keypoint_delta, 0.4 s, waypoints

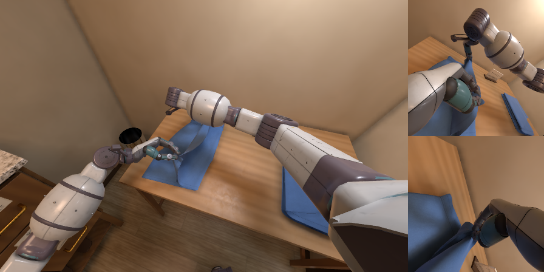R 12 592 667, 66 75 -11, 11 5 99, 0, tips 22 55 150, 29 74 154, 7 66 152. L -127 547 355, 91 34 -25, -22 -10 -97, 0, tips 23 -52 150, 30 -71 154, 6 -72 153. Base. Head -16 50. Camera 713, 0 76 65, 100 0 0

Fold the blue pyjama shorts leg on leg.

R479521505507493499507493499t503525488i500478491m500496498 L470537508504490498504490498t502476490i499519492m500508496 B500500500
